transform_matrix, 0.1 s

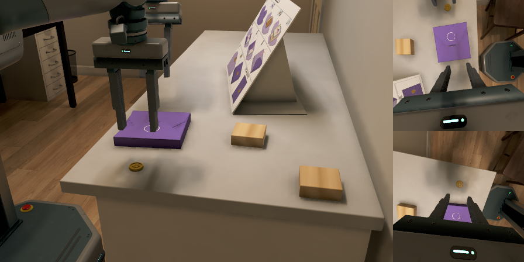R 600 -268 903, 0 1 -100, -100 -1 0, 55. L 570 -34 934, 2 -28 -96, -100 -6 -1, 50. Base. Camera 848 -934 1224, -17 88 -44, 98 18 -2
right matrix: 0.007 -1.000 0.003 0.600 -1.000 -0.007 0.007 -0.268 -0.007 -0.003 -1.000 0.903; gripper: 0.055
left matrix: 0.052 -0.998 0.021 0.570 -0.957 -0.056 -0.284 -0.034 0.284 -0.005 -0.959 0.934; gripper: 0.050
base: 0.000 0.000 0.000

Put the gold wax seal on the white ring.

right matrix: -0.014 -1.000 0.007 0.602 -1.000 0.014 0.000 -0.298 0.000 -0.007 -1.000 0.874
left matrix: 0.054 -0.998 0.015 0.556 -0.962 -0.056 -0.266 0.006 0.267 0.000 -0.964 0.932
